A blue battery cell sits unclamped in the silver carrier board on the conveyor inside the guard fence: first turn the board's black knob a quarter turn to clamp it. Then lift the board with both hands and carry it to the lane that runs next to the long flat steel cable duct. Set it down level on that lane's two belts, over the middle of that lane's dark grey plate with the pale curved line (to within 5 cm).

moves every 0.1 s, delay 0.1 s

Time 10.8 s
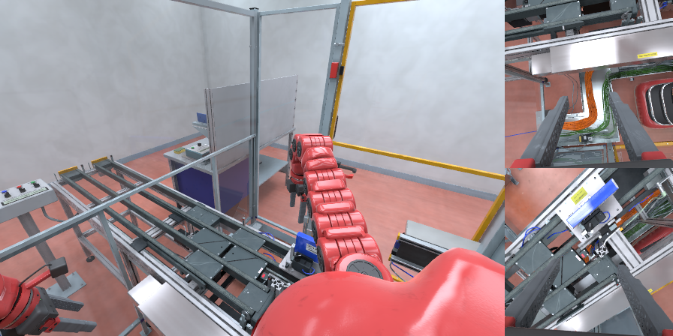C527 R540632413500600503517503402080e542569362 L406633325520589540578511438056e409592256 E445527

L505496522510516510500
L507496524511517511500e506501508
L507497523511517511500e508504508
L508497523512517511500e509507508
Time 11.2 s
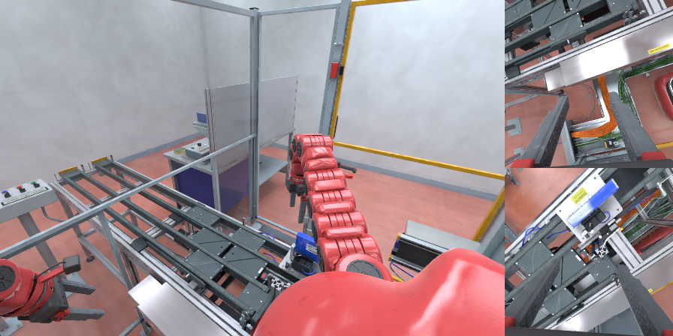C527 R540632413500600503517503402080e543569362 L408633334518586547562527426056e411593259 E445527

L507497523512516512500e508506507
L508497522511517513500e509505507
L507498521510516514500e510505508
L507497521510516514500e512507509
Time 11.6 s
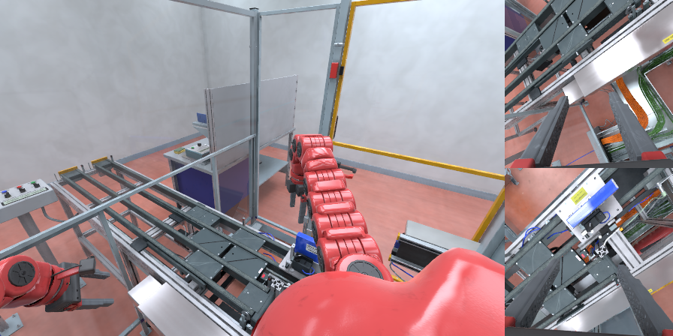C527 R540632413500600503517503402080e543569362 L410632342516583554541544420056e414594261 E445527

L508498520510516514500e513510510
L509498519510516514500e515512511
L509499518510515515500e517513511
L508500518509515515500e517513511
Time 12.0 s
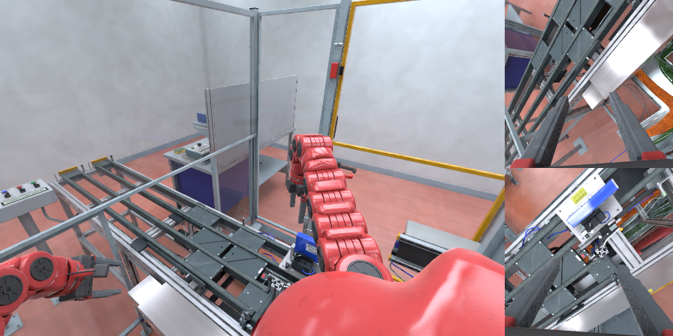C527 R540632413500600503517503402080e542569362 L413632349514578561517558421056e419598265 E445527

L508501517508515516500e517512511
L509501516508515516500e517513512
L509501515508514517500e519513511
L510501515508514517500e519513511
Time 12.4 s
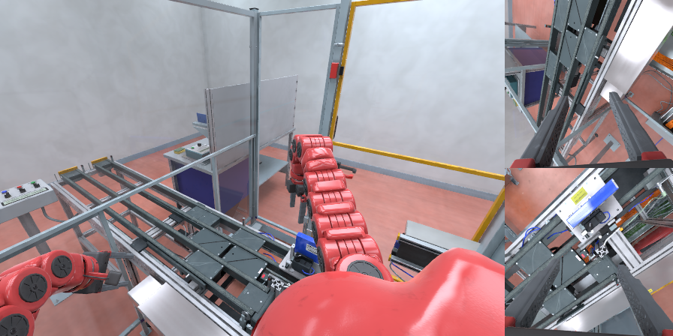C527 R540632413500600503517503402080e542569362 L415633356511575566491566426056e425602268 E445527

L510501514507514517500e520513510
L510501513507514518500e520513511
L510501513506513518500e521513511
L509501512506513518500e520514511
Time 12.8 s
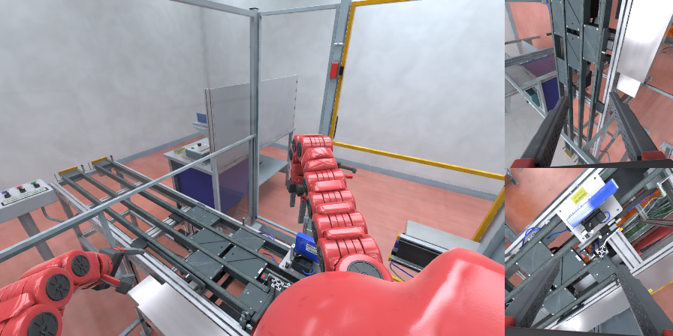C527 R540632413500600503517503402080e542569362 L419633361507571570465567435056e432606272 E445527

L509502511506513518500e520515511
L510502510505513519500e521514509
L510502510505512519500e520511505
L511502509505512519500e519511504
